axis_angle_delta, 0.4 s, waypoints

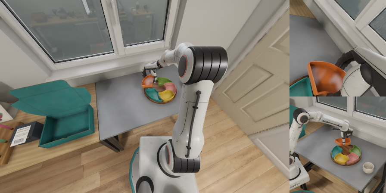R 687 103 107, 0 0 -100, 69 72 0, 90, tips 22 10 177, 34 121 178, 9 122 178, -15 61 79, -31 59 72. Base. Camera 16 156 727, 60 -1 -80, -1 -100 0

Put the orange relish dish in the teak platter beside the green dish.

position: 1.7 -3.0 -1.2; rotation: -0.04 0.05 -1.00 1.5; gripper: 7.5; thumb: 0.2 3.3 -0.3; index: -0.1 -1.7 -0.1; middle: 0.0 -1.7 -0.3; ring: 0.0 0.0 0.0; little: 0.1 0.0 0.0
base: 0.0 0.0 0.0
